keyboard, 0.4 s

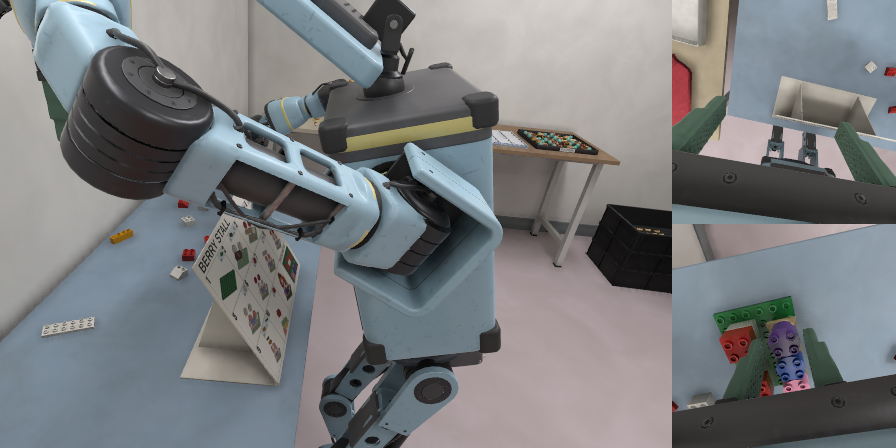R -231 620 1402, 0 100 -1, 100 0 0, 39. L -317 180 576, 0 100 0, 2 0 100, 110. Base. Camera 681, 5 47 88, 100 -9 0

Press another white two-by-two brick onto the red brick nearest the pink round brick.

R> a32 r34 s27 i1
